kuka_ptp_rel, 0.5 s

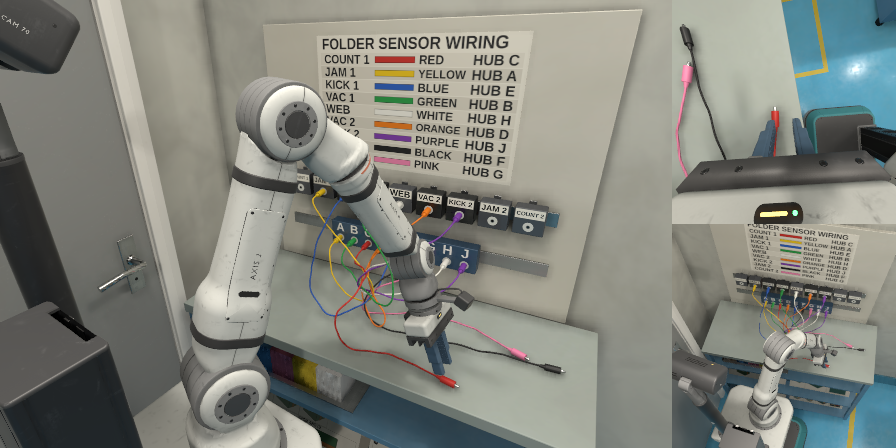R joints 24 14 133 -38 31 99, 396 -222 66, 0 -34 -94, -100 0 0, 24. Torso joints 464. Base. Camera -228 -434 671, 73 53 -43, 58 -82 -3

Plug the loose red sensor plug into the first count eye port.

PTP_REL {A1 -0.83, A2 3.23, A3 -2.68, A4 0.01, A5 0.87, A6 3.61}
